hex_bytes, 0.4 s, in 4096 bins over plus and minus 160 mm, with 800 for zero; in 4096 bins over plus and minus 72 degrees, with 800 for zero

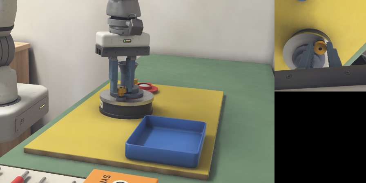R -26 240 904, 0 100 0, -92 0 -40, 25. Camera 325, 1 27 96, 100 -4 0

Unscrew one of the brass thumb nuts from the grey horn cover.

8057FF7FC8047F39AFA37
